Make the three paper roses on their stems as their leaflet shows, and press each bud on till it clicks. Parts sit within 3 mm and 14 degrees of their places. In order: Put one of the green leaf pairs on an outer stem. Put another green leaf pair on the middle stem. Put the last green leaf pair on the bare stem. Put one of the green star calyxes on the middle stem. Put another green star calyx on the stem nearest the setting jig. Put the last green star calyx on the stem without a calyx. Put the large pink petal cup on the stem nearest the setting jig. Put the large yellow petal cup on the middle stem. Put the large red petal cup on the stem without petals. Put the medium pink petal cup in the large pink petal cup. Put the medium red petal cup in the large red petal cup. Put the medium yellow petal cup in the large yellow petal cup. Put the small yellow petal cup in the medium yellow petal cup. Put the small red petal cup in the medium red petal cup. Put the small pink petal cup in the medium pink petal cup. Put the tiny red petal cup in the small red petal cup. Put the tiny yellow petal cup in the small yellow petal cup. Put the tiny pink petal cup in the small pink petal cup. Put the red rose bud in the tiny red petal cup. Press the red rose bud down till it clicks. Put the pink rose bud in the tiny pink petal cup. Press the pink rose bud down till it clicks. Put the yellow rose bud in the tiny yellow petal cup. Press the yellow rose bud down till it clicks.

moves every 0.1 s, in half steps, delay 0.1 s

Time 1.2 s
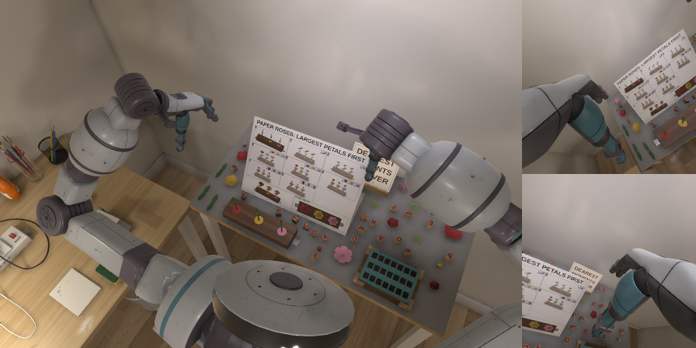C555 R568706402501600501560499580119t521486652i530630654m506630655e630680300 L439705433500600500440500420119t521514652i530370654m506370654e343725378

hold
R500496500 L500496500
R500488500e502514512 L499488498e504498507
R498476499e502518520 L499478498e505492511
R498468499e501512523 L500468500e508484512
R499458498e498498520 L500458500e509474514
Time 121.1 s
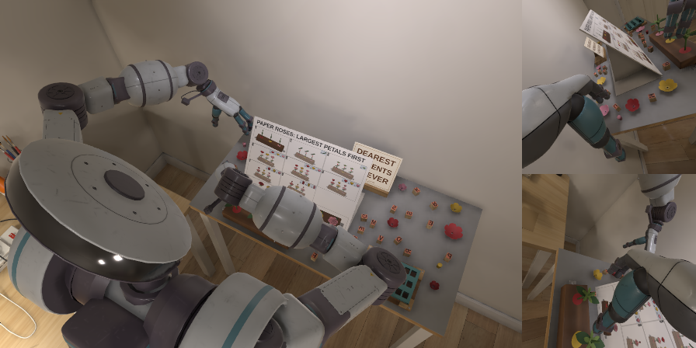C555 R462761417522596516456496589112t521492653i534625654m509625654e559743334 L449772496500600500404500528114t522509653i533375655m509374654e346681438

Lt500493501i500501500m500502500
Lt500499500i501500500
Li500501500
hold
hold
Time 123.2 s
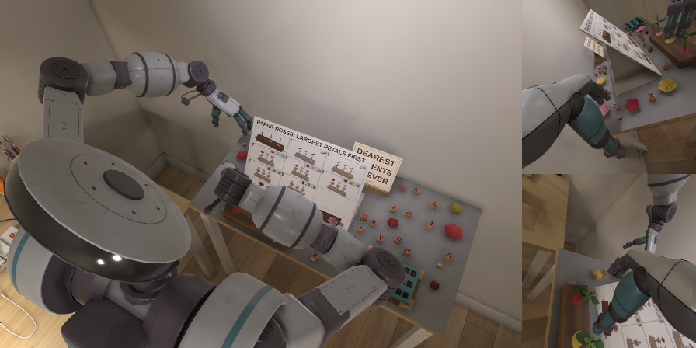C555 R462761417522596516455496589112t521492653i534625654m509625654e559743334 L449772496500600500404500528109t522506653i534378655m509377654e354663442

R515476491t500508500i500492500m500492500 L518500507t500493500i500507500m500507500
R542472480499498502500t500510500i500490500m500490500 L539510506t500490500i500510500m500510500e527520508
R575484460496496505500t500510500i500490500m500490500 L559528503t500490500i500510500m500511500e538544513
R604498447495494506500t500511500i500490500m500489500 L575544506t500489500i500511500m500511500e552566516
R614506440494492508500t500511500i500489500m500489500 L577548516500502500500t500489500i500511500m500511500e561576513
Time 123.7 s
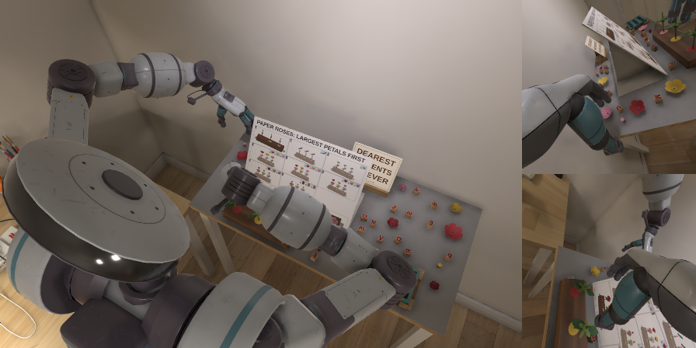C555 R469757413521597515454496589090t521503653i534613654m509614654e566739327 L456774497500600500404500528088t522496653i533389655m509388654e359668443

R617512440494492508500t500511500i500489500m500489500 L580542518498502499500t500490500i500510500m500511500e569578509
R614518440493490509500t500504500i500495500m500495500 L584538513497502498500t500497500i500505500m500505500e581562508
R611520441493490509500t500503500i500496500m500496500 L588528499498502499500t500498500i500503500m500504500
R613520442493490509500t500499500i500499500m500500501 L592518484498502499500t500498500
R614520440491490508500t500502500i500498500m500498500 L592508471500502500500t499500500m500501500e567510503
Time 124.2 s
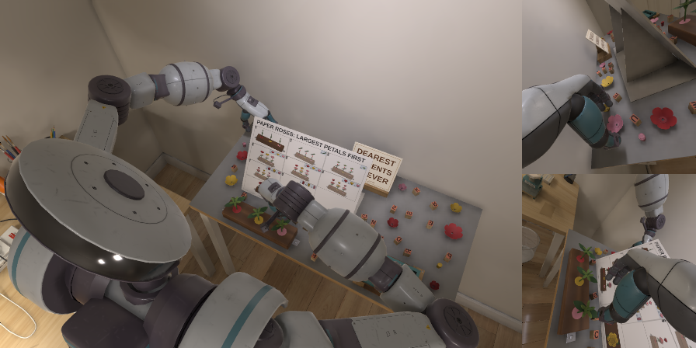C555 R498761397514598512447497585065t522515653i534600654m509601654e587727292 L477785500500600497405501530065t522485653i533401655m509400655e378684446

R614522440491490508500t500501500 L591504460500502500500t500496500i500503500m500503500e560500502
R613524442491490508500 L587498455t500499500i501500500m500501500e553494501
R613530442491492508500t500503500i500498500m500498500 L584498452t500498500i500501500e548494500
R612536443491492508500t500501500i500499500m500499500 L582496453i500499500m500499500e550494499
R608546445492492507500i500501500 L580500451m500499500e550496499
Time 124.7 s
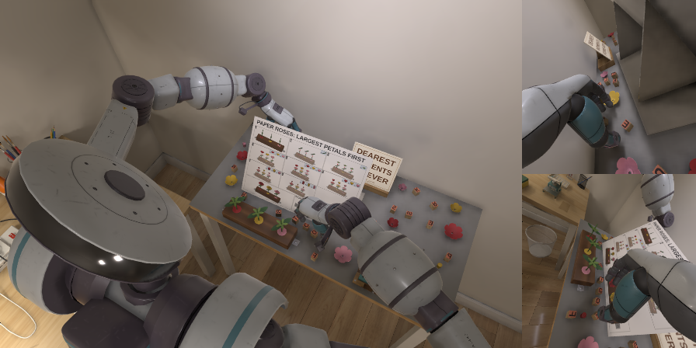C555 R526766382506600506440499580062t522516653i534598654m509599654e596707261 L500786491499600497405501531060t522483653i534403655m509403655e394685446

R594556453493494505500i500501500m500501500 L568504457e542500498
R572568461493494505500 L547510466e531504497
R546562475 L525510484e518506497
R520548491 L511510493e510506498
R502534497 L501512498498500499500e503508500
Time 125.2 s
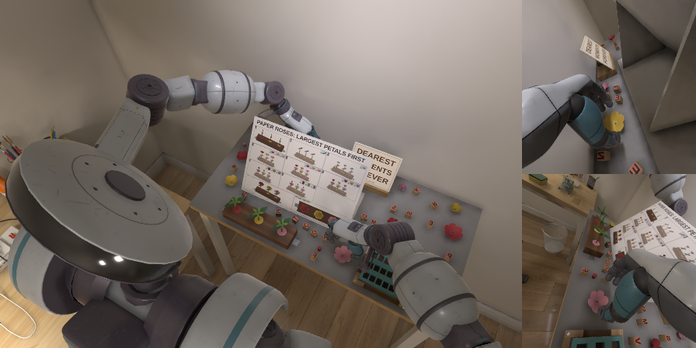C555 R547780371501600501435500576061t522517653i534598654m509599654e596699248 L515786481499600497405500531060t521482653i534402655m509402655e404685446

R499518502 L500504500
R500508500
hold
hold
hold
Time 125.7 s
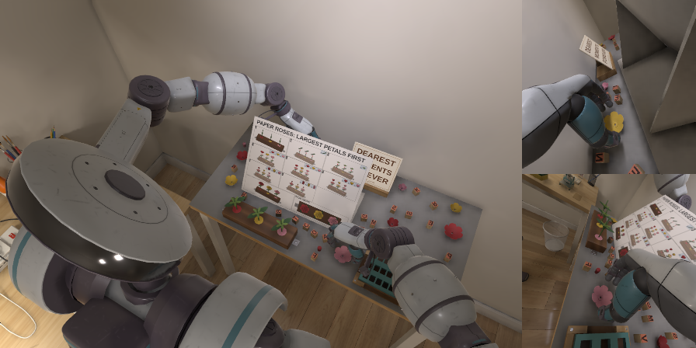C555 R548785370502600500435501576061t522517653i534598654m509599654e595701248 L515788481500600496405501531060t521482653i534402655m509402655e404686446

hold
R497512500 L500504503500496500500
R497524500497498500500 L500508503500490500500
R498530499 L500512503500488500500
R500528500 L502514504500488500500
R500522500 L503518502500492500500
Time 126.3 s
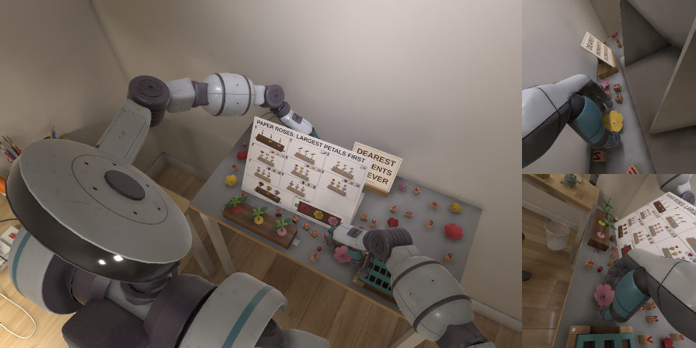C555 R547789370501600499434502575061t522517653i534598654m509599654e595703249 L515789481500600496403501526060t521482653i534402655m509402655e404686446

R500514500 L501522498
L500518500
L500510500
L500506500
hold
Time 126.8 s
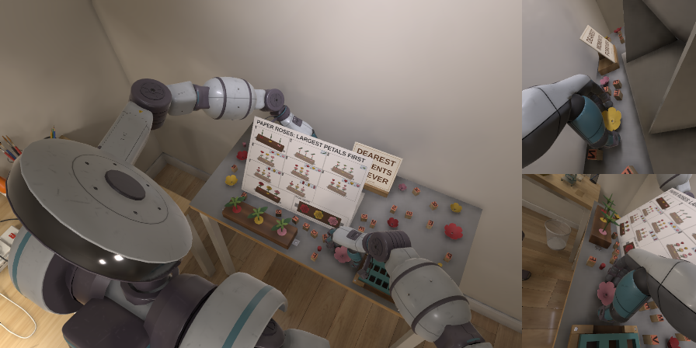C555 R547792370501600499434502575061t522517653i534598654m509599654e595704250 L516794482500600496403501523060t521482653i534402655m509402655e404689445

hold
hold
Rt500504500i500497500m500497500
Rt500505500i500495500m500495500
Rt500505500i500495500
Rt499500500i501500500m500501500
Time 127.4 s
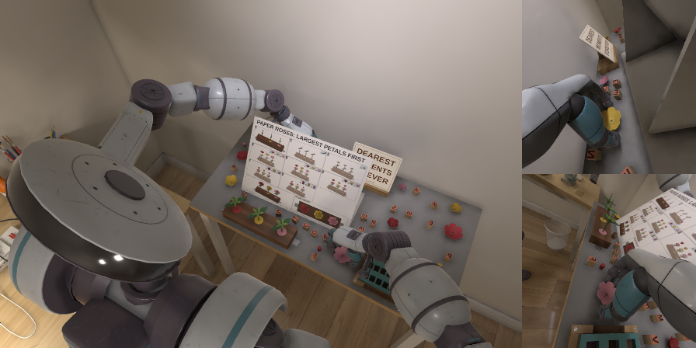C555 R547792370501600499434502575055t522520653i534595655m509596654e595704250 L516794482500600496403501523060t521482653i534402655m509402655e404689445

Ri500501500m500501500
hold
Rt500501500i499499500m500499500
Ri500499500
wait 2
Lt500496500i500504500m500504500
Lt500495500i500505500m500505500
Lt500495500i500505500m500505500
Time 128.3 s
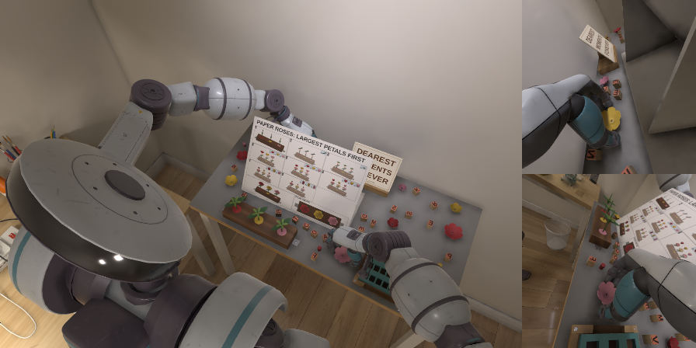C555 R547792370501600499434502575055t521520653i534595655m509596654e595704250 L516794482500600496403501523059t521482653i534403655m509403655e404689445

Lt500495500i500505500m500505500
Lt500499500i500501500m500501500
Lt500499500i500501500m500501500
Lt500499500i500501500m500501500
hold
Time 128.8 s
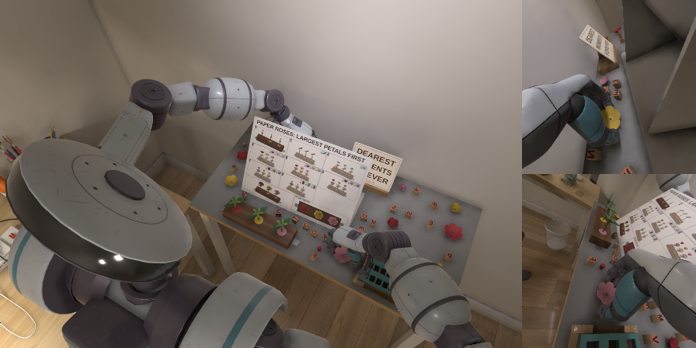C555 R547792370501600499434502575055t521520653i534595655m509596654e595704250 L516794482500600496403501523048t522477654i534408655m509408655e404689445

hold
Lt500498500
Rt500501500
Lt500503500i500496500m500496500
Lt500507500i500493500m500493500
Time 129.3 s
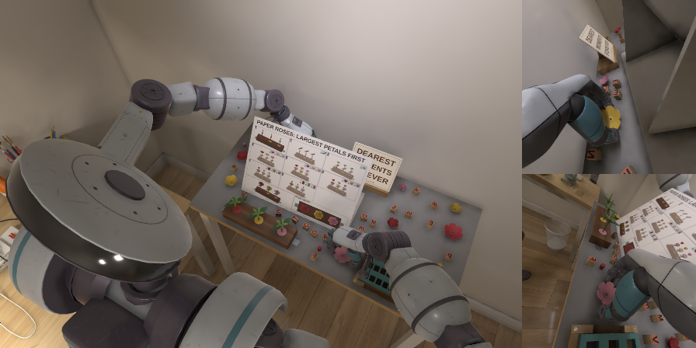C555 R547792370501600499434502575055t521520653i534595655m509596654e595704250 L516794482500600496403501523045t522475654i534410655m509410655e404689445

Li500493500m500493500
hold
hold
hold
hold
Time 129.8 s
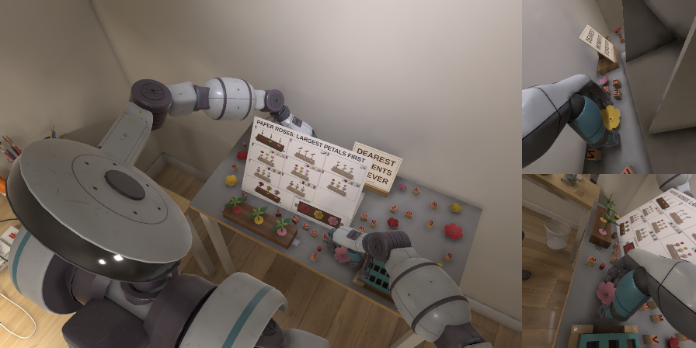C555 R547792370501600499434502575055t521520653i534595655m509596654e595704250 L516794482500600496403501523059t522481654i534402655m509402655e404689445

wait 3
L503498500t500501500
L506498499
L507498498501498498500
L506500499500498497500
hold
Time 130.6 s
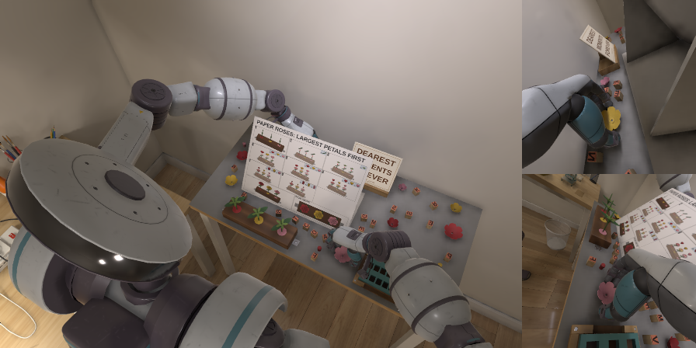C555 R547792370501600499434502575055t521520653i534595655m509596654e595704250 L517794481501600497402502522060t521482654i534402655m509402655e405689445

hold
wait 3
L500498500t500496500i500504500m500504500
L498496499t500494500i500505500m500505500
Li500505500m500505500
L500500500t500499500i500501500m500501500
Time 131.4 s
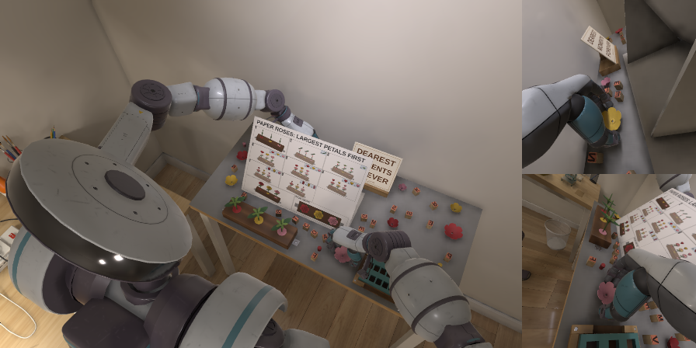C555 R547792370501600499434502575055t521520653i534595655m509596654e595704250 L517793481501600496402502522054t522479654i534405655m509405655e404689445

hold
hold
Lt500498500i500501500m500501500
hold
Li500502500m500502500
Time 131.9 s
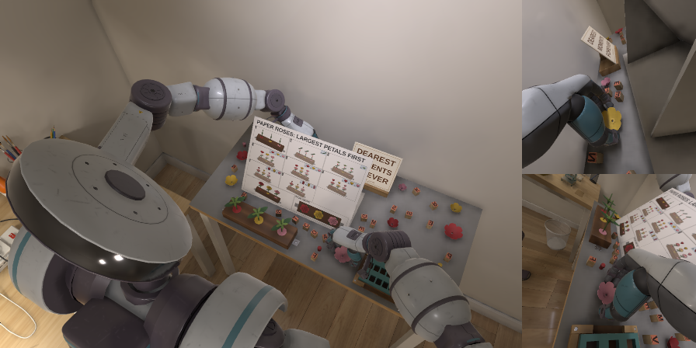C555 R547792370501600499434502575055t521520653i534595655m509596654e595704250 L517793481501600496402502522051t522478654i534407655m509406655e404689445

Lm500501500
Lt500498500m500501500
Li500501500
Lm500501500
hold
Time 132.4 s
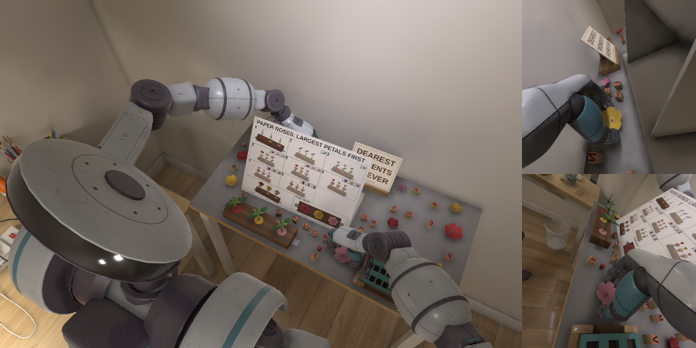C555 R547792370501600499434502575055t521520653i534595655m509596654e595704250 L517793481501600496402502522047t522475654i534409655m509408655e404689445

hold
Lt500501500i500499500m500499500
L503500500t500504500i500496500m500496500
L504500498501500498500t500506500i500494500m500494500
L504500498500500497500t500506500i500494500m500495500
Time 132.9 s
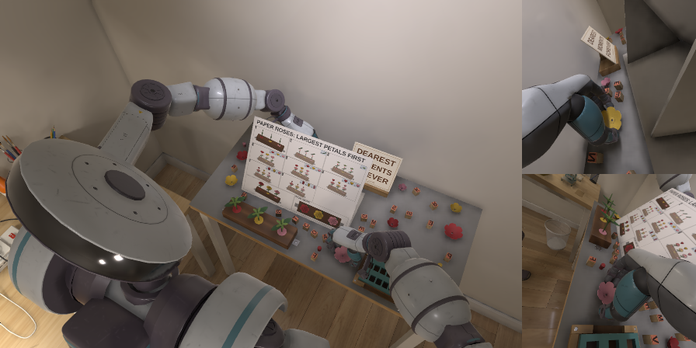C555 R547792370501600499434502575055t521520653i534595655m509596654e595704250 L517793481501600496402502522048t522476654i534408655m509408655e404689445

Li500497500m500497500
hold
hold
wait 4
Lt500495500i500504500m500504500
L503500500t500494500i500505500m500505500
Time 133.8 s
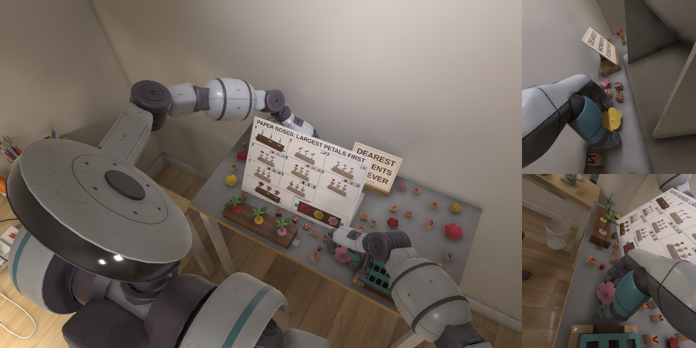C555 R547792370501600499434502575055t521520653i534595655m509596654e595704250 L518793481503600496402504522059t522482654i534403655m509402655e404690445

Li500505500m500505500
Lt500498500i500500499m500500499
Li500499500m500499500
Lt500499499
hold
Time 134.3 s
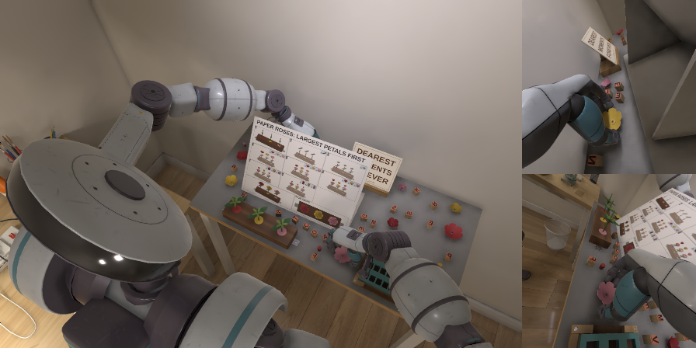C555 R547792370501600499434502575055t521520653i534595655m509596654e595704250 L518793481503600496402503522052t522478654i534406654m509406654e404690445

Lt500499500i500501500m500501500
hold
hold
R500494500 L500492500e502486501
R499484502 L496482502
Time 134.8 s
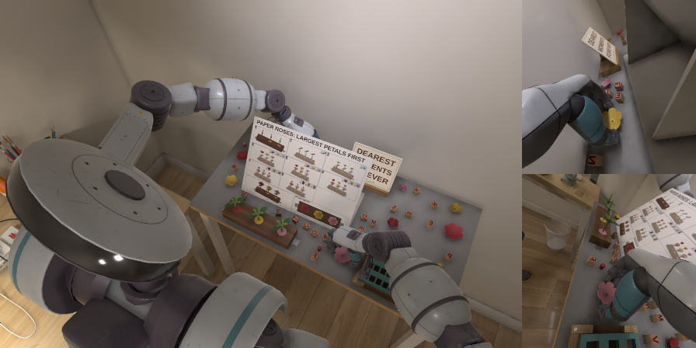C555 R547792370501600499434502575055t521520653i534595655m509596654e595704250 L518793481503600496402504522052t522478654i534405655m509405655e404690445

R495470503501502498500 L486472514
R482458506500506500500 L469474526
R456446516500514500500 L443476542
R432438527500520500500 L420480552i500501500e445490505
R414438534500526500500 L407474543e429478505
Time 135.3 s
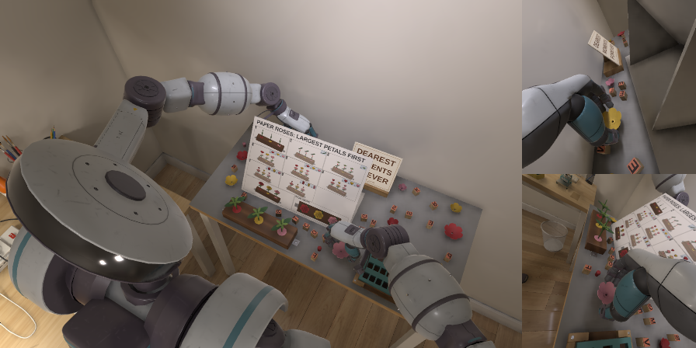C555 R544784372502600499438501579055t521520653i534595655m509596654e595702250 L512787486503600496402503522052t522477654i534405655m509405655e399686446

R407440536502530501500 L405460529e418468503
R404446536502534501500 L404456518t500498500m500501500e415466501
R403448535500534500500 L405458513500498500500i500501500e413466497
R402450537500534500500 L403464502499494502500
R402452539500532500500t500501500e479570603 L403470489500492503500
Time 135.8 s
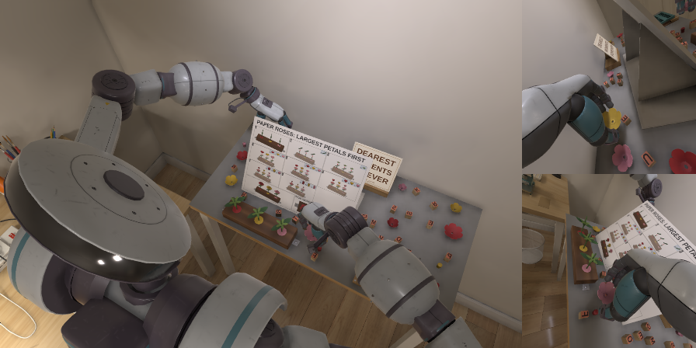C555 R521769381501600500462501592055t521520653i534595655m509596654e594712262 L488778493503600497402504521051t522477654i534406655m509406655e378679446

R407458536500526500500e474566610 L407468472500490503500
R418466532501520498500e469558606 L413462458502488501500
R441482522501512498500 L418460449502486501500
R464496512500506500500 L423460443500484503500
R485506503498502499500m500499500 L429460435500484503500
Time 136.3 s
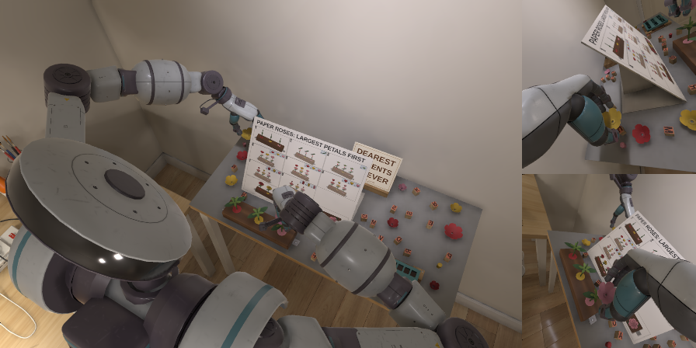C555 R499760389500600500482500598055t521520653i534595655m509596654e588728287 L464770486502600499401503511051t522477654i534406655m509406655e351668441

R494510501 L435462428500486503500e399482453
R500508500i500499500 L444464419500486503500e406496451
L453468414500486503500e412508450
L467468410500488503500
Rt500502500 L478486406498490503500
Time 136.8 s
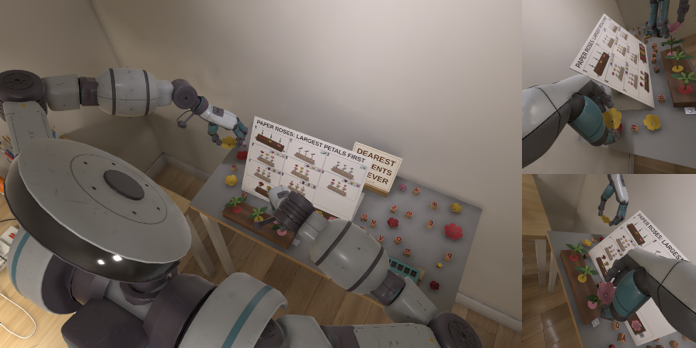C555 R497761390501600500483500599054t521520653i534595655m509595654e586729289 L449759467501600501400501498051t522477654i534406655m509406655e327662429

L492494427499492502500
L499508450e480518487
L500512477
hold
hold
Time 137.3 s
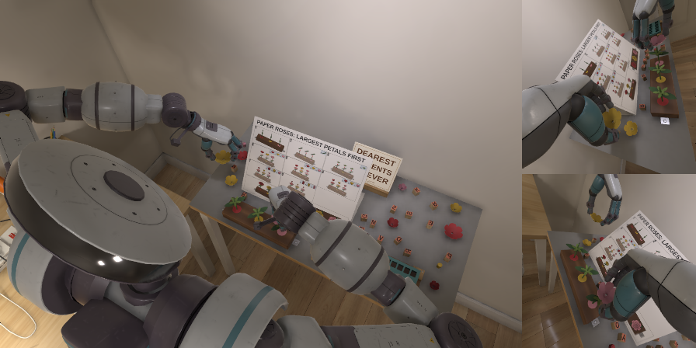C555 R498761390501600500483500599054t521521653i534595655m509595654e586729289 L446759450499600501400499492051t522477654i534406655m509406655e318665423

hold
R500502500 L495498491500498500500
R500506500 L486504479
R500510500 L472534462500494497500
R500514500 L462568452500492497500
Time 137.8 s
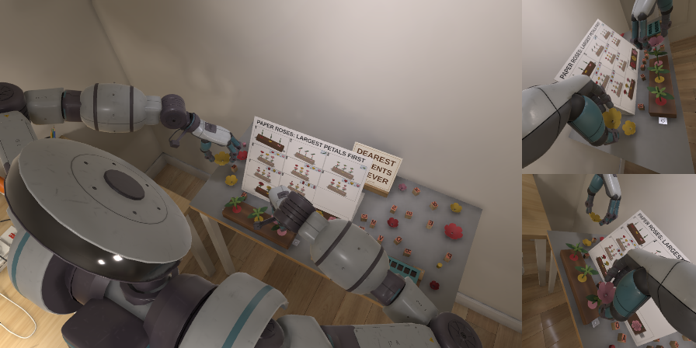C555 R498762390501600500483501599053t521521653i534595655m509595654e586730289 L445759448499600500400499491051t522477654i534406655m509406655e317665422

R498522499 L458596441500492497500
R498528499 L462602442501492496500
R500528500i500499500 L465602444500492497500e484538485
R502520501 L469592452501492498500e489534488
R502512501 L478570467501494498500e495526493
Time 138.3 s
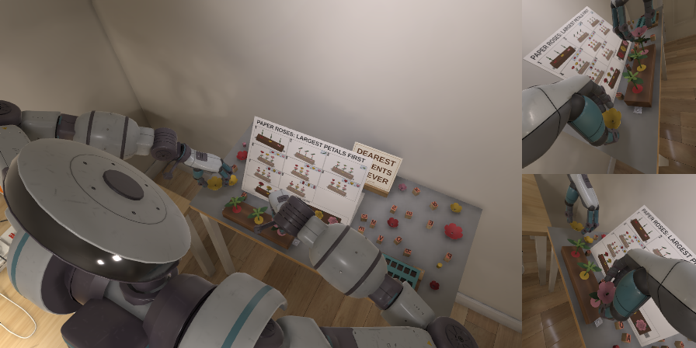C555 R497767390501600500483501599053t521521653i534595655m509595654e585732287 L435781435502600500401502484051t522477654i534406655m509406655e310674416

Rm500499500 L487550482
L495530493
L498520499
Ri500499500
L500502500
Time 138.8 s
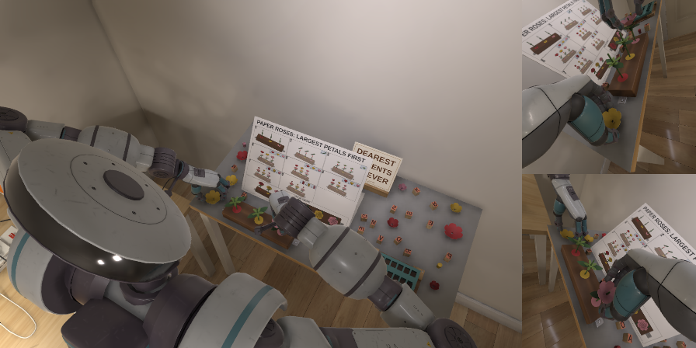C555 R498769390501600500483501599052t521521653i534594655m509594654e585732286 L432794430502600501402503481051t522477654i534406655m509406655e310679416

hold
Rt500502500
hold
hold
Rt500501500 L500492500
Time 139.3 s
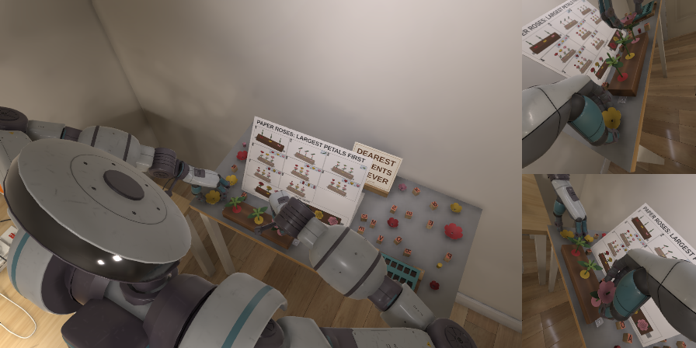C555 R498769390501600500483501599052t521522654i534594655m509594654e585732286 L432794430502600501402503481051t522477654i534406655m509406655e310679416

R500498500t500499500 L500482500
R500488500i500501500m500501500 L501466498
R504478498t500499500 L502448497
R529470495500502500500t500498500i500502500m500502500 L513420493500498500500
R562472493500504500500t500498500i500502500m500502500 L528400481
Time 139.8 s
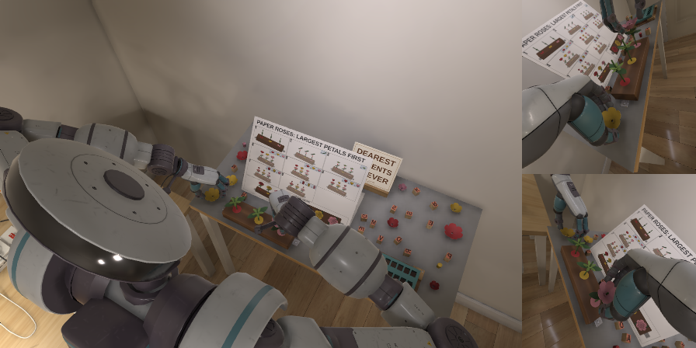C555 R498766390501600500483500599053t521521654i534594655m509595654e585731286 L432787430502600501402503481050t522477654i534406655m509406655e308677414

R600480490502506501500t500496500i500504500m500503500 L549396468e508474509
R624494486502508501500 L570408454
R636504483500508500500m500502500e532420400 L592428443499498502500
R636506486500510500500e525420408 L605444436
R634510487500510500500 L613462432
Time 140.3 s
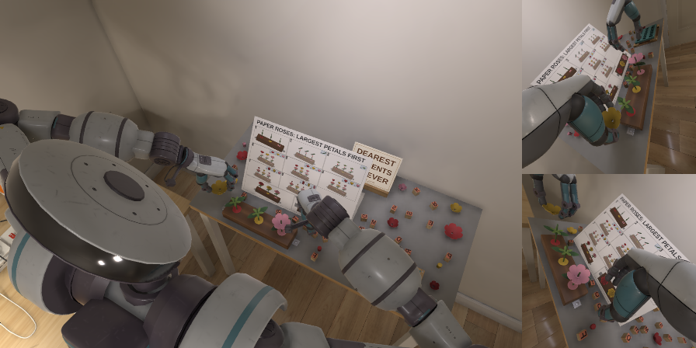C555 R522763387501600500488500599061t521517654i534598655m509598654e593717268 L446764421503600501402503480050t522477654i534406655m509406655e312672419

R632514485502510501500 L612476431
R633512484502510501500 L604488434500500500500e627514571
R633512484500510500500 L587502442500498500500e616516557
R632512485500510500500 L560516461
R632514485501510498500 L531524481
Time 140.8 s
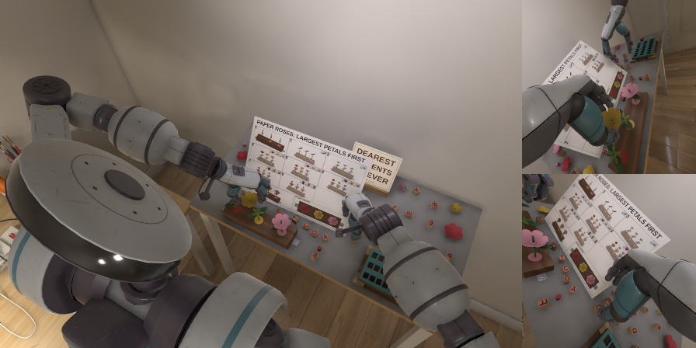C555 R556766383500600500497500600061t521517654i534599655m509599654e596700250 L473758404501600500402501479050t522477654i534406655m509406655e343674438

R628516484501510498500 L507522495
R619518485501508498500 L497514500
R594520488 L497506500
R563520492500504500500
R531512497
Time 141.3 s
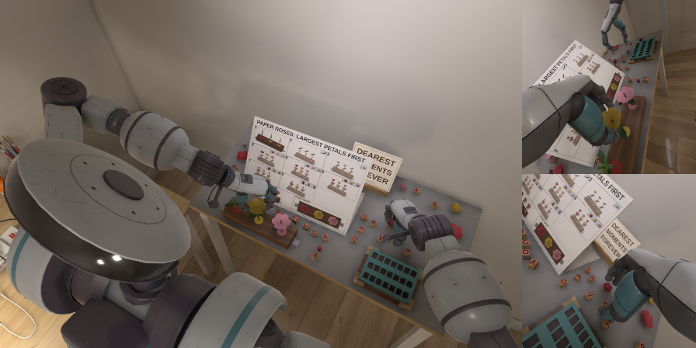C555 R587770380501600500503500600061t521517654i534599655m509599654e595693242 L477763402502600500402502478050t522477654i534406655m509406655e348678440

hold
L499500502
hold
hold
hold
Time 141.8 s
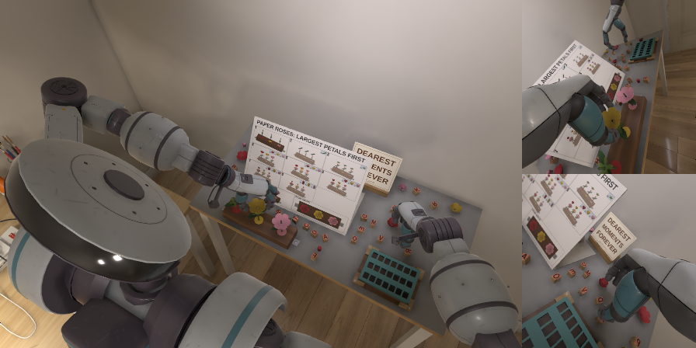C555 R591771379500600500505500600061t521517654i534599655m509599654e595693242 L477763402502600500402502478050t522477654i534406655m509406655e348678440

R516490502t500501500 L499502504
R538482507500502500500 L494504508
R571490513500506500500
R597510519500508500500e506510525 L498502503
R615526523500510500500
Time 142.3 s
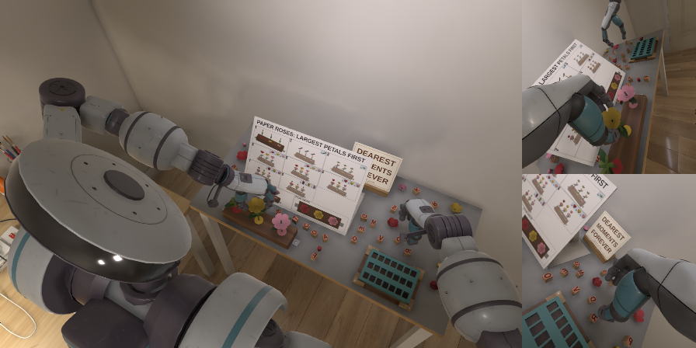C555 R599769381500600500506500600061t521518654i534599655m509599654e596693243 L476763403502600501402502478050t522477654i534406655m509406655e347678439

R619532524500510500500
R616536521498510499500
R613538519500512497500
R600538519500510497500
R583536515500508497500
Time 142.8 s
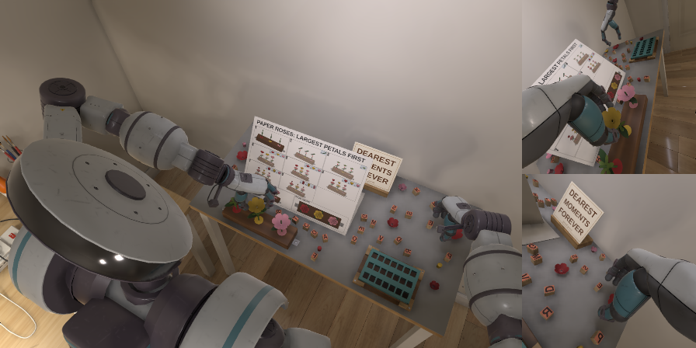C555 R628777386499600499515501599060t521518654i534599655m509599654e597701253 L477763403502600501402502478050t522477654i534406655m509406655e347678439

R555530511
R529526505
R509520502
R501512498
R498506499
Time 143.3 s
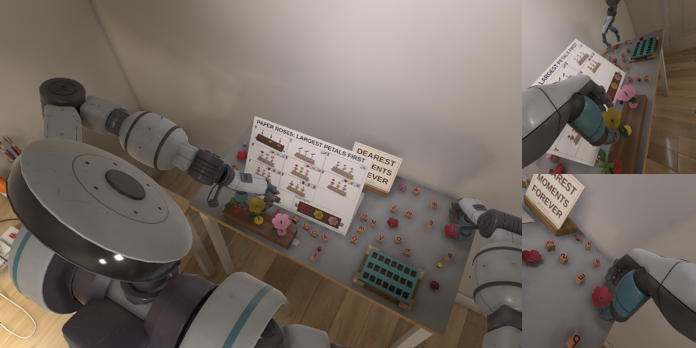C555 R641784389500600499518501598060t521518654i534599655m509599654e596706261 L477763403502600500402502478050t522477654i534406655m509406655e347678439

R500502500
hold
hold
hold
R499510502500502500500 L500502500
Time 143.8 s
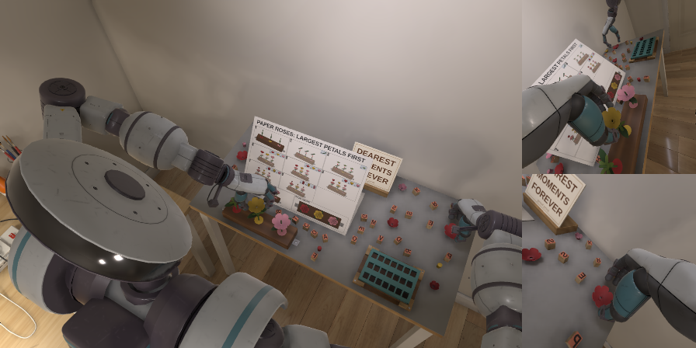C555 R641785389500600499518501598060t521518654i534599655m509599654e596707261 L476763403502600500402502478050t522477654i534406655m509406655e347678439

R499522502 L500504500
R499530502 L500508500
R501528498 L500510500
R501522498 L500518497
R501514498 L500526497e502512501
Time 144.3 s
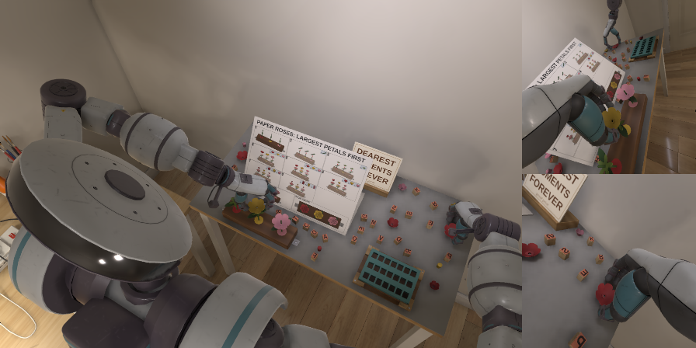C555 R641791389500600499519501598060t521518654i534599655m509599654e595709262 L476765403502600501402502478050t522477654i534406655m509406655e347679439

L500528500e502512501
L499522502e501510498
L500514500e500508500
R499500502
hold
